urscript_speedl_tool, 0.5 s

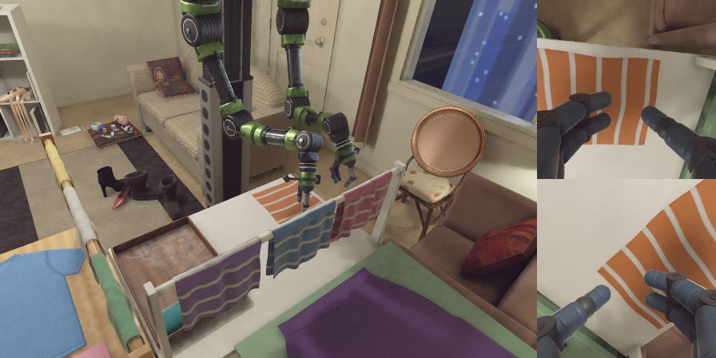R 167 811 950, 0 100 4, 0 -4 100, 32, tips 0 -24 145, 12 25 146, -12 25 146. L 334 802 1088, 5 100 -6, 60 -7 -80, 28, tips 0 23 145, 12 -22 146, -12 -22 147. Base. Camera 1004, 3 59 80, 100 -5 0

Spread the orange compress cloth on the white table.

speedl(in_tool([-0.063, -0.018, -0.018, 0.14, -0.02, -0.67]), a=5) # right
rq_move(197) # right
set_thumb([0.000, 0.006, 0.001]) # right
set_index([0.000, -0.005, 0.000]) # right
set_middle([0.000, -0.005, 0.000]) # right
speedl(in_tool([-0.009, 0.061, -0.002, 0.00, 0.00, 0.00]), a=5) # left
rq_move(200) # left
set_thumb([0.000, 0.000, 0.002]) # left
set_index([0.000, 0.000, 0.000]) # left
set_middle([0.000, 0.000, 0.000]) # left
set_base([0.000, 0.000, 0.000])
